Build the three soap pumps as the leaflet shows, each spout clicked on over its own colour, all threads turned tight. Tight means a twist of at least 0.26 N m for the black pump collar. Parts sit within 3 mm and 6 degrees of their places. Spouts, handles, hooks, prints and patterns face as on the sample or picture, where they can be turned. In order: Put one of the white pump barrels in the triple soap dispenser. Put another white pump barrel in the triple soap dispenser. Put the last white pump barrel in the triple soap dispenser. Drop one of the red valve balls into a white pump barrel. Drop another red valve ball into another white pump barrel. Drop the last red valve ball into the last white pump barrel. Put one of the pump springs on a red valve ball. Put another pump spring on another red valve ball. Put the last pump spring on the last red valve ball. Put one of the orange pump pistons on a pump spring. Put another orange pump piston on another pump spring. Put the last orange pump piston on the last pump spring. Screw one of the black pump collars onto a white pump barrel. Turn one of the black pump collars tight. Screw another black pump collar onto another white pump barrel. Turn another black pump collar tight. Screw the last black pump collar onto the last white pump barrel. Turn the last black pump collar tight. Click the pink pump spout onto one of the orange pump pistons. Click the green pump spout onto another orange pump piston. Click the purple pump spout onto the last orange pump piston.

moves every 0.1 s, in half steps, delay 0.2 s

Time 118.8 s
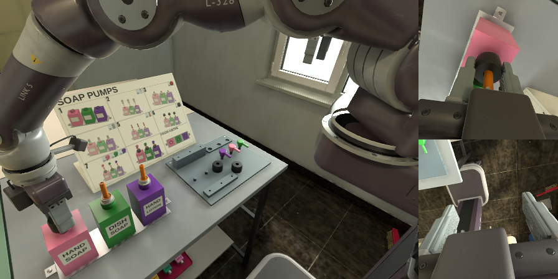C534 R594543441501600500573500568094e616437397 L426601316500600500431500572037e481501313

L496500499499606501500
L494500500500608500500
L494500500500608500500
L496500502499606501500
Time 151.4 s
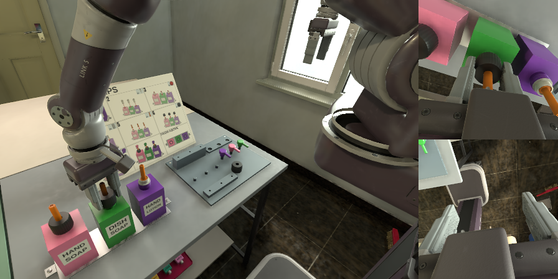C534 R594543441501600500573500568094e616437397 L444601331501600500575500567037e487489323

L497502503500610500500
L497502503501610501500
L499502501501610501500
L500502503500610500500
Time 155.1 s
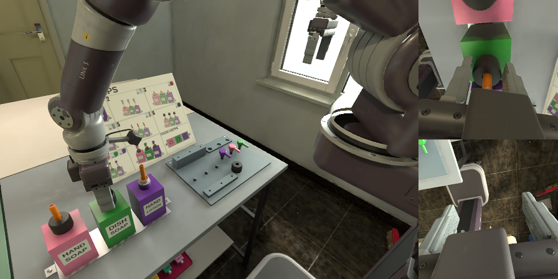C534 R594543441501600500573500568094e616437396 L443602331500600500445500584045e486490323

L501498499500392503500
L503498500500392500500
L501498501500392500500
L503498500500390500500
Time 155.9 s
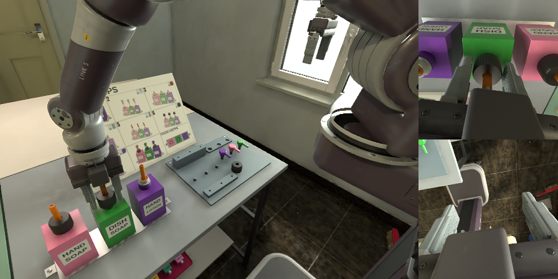C534 R594543441501600500573500568094e616437396 L443602331500600500429500430045e486490323

L501498499500566500500
L501498499500604500500
L501498499500610500496
L501498499500610500500
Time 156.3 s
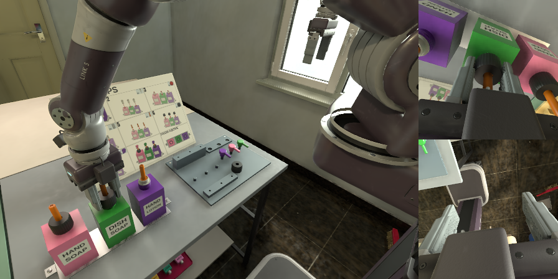C534 R594543441501600500573500568094e616437396 L444602331500600500432500427038e486490323

L501498499500608500500
L500498497499610501500
L499498499499610501500
L499498499500608500500
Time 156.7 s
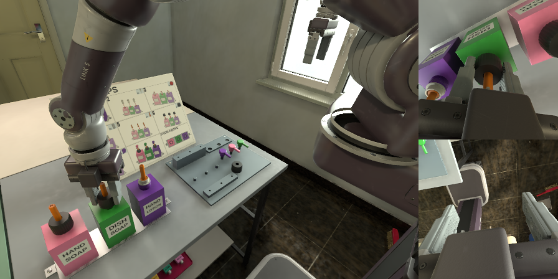C534 R594543442501600500573500568094e616437396 L444602332500600500401500512038e486490323

L499498499500608500500
L499498499499608501500
L499498499499610501500
L497498500499610501500
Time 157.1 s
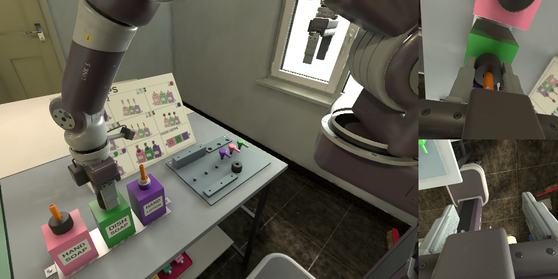C534 R594543441501600500573500568094e616437397 L444602331500600500443500582038e486490323

L497498500499608501500
L497498500499608501500
L497498500499610501500
L497498500499610501500
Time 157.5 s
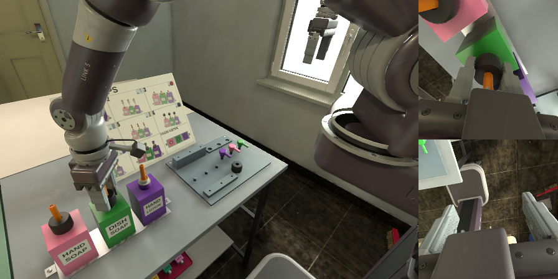C534 R594543441501600500573500568094e616437397 L444602331500600500522500598038e486490323

L497498500499608501500
L497498503499608501500
L497498503499610501500
L497498503500610500500
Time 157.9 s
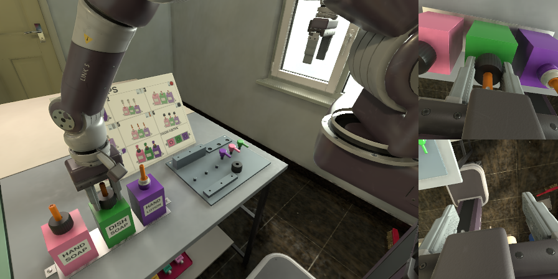C534 R594543441501600500573500568094e616437397 L444602331500600500587500549038e486490323

L499498501500608500500
L500498503500608500500
L500498503500610500500
L500498503500610500500
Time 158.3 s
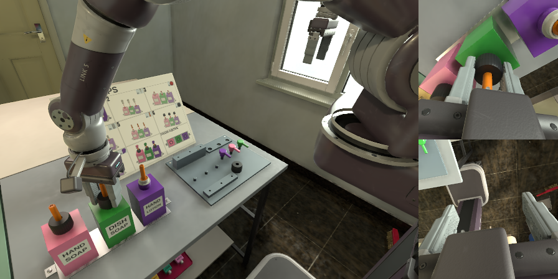C534 R594543441501600500573500568094e616437397 L444603331501600500595499468038e486490323

L500498503500608500500
L501498501500608500500
L501498501500602500500
L501498501500564500500
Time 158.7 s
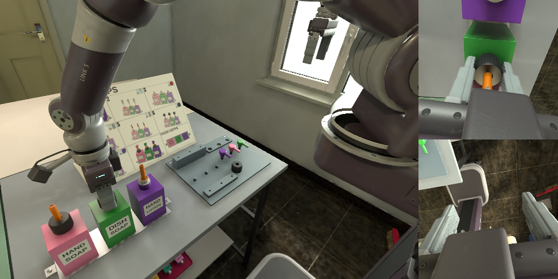C534 R594543441501600500573500568094e616437397 L444603331500600500549500413038e486490323

hold
hold
hold
L501496501500456500510
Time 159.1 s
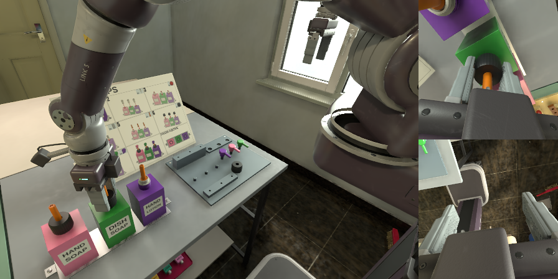C534 R594543441501600500573500568094e616437397 L443603331500600500502500400038e486490323

L501496501500412500508
L503498500500398500500
L504498498500398500500
L503498500500398500500
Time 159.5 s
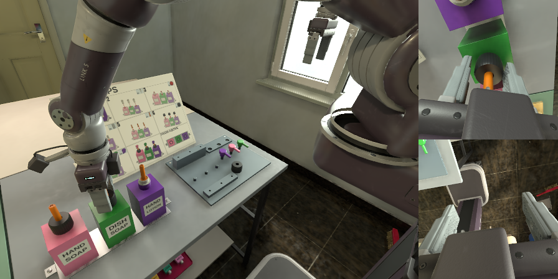C534 R594543442501600500573500568094e616437397 L443603332500600500544500410046e486490323

L503498500500398500500
L503498500500400500500
L501498499500400500500
L501498499499398501500
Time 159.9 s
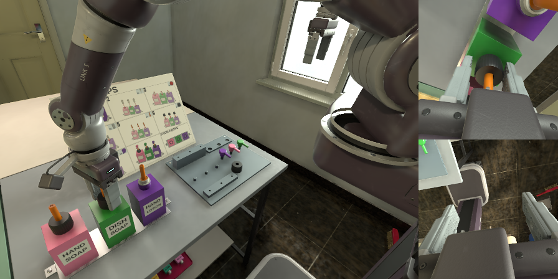C534 R594543441501600500573500568094e616437396 L443603331500600500591500458046e486490323

L503498500499398501500
L503498500501398501500
L503496500501398501500
L503496500500398500500
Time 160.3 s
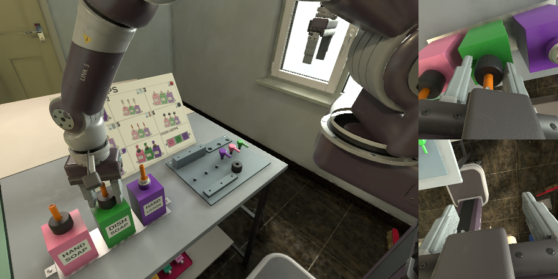C534 R594543441501600500573500568094e616437396 L443603331500600500594500534046e486490323

L503498500500400500500
L501498499501400501500
L501498499501398501500
L503498500500398500500
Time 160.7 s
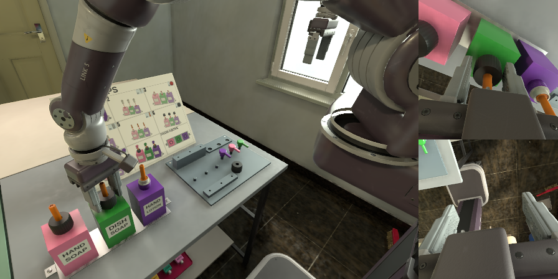C534 R594543441501600500573500568094e616437396 L443603331500600500543500590046e486490323

L503498500500398500500
L503498500501398501500
L503498500501398501500
L503498500500400500500
